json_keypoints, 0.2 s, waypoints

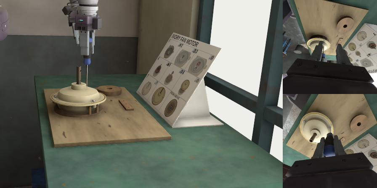R 404 68 1021, 1 0 -100, 57 82 0, 27. L 418 233 1029, 8 -44 -89, 100 0 9, 42. Base. Camera 199 -1208 1238, 29 92 -27, 96 -29 6
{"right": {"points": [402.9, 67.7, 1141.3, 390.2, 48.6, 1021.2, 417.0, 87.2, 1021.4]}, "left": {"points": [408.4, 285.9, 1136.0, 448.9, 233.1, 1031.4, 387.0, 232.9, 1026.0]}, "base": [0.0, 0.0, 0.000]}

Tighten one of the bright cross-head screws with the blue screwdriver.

{"right": {"points": [401.0, 67.8, 1139.5, 392.4, 64.3, 1019.4, 410.5, 72.8, 1019.5]}, "left": {"points": [407.9, 286.8, 1135.7, 448.9, 233.4, 1031.6, 387.1, 233.0, 1026.0]}, "base": [0.9, -0.7, 0.000]}
